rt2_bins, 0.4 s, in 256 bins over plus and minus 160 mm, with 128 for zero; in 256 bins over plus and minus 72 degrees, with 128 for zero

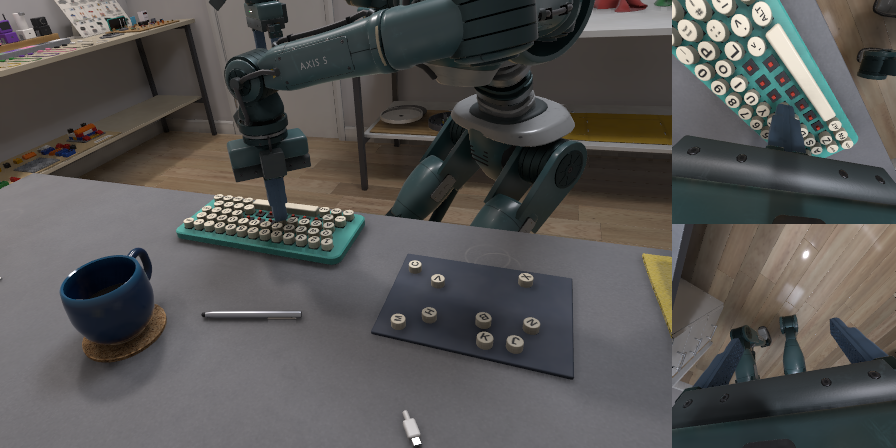R 381 -167 186, 0 0 -100, 0 -100 0, 110. L 506 183 41, 1 0 -100, -99 12 -1, 0. Base. Camera 648 794 385, -30 -80 -52, -90 41 -10

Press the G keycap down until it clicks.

0 128 128 128 128 128 128 0 129 128 140 128 128 128 254 128 128 128
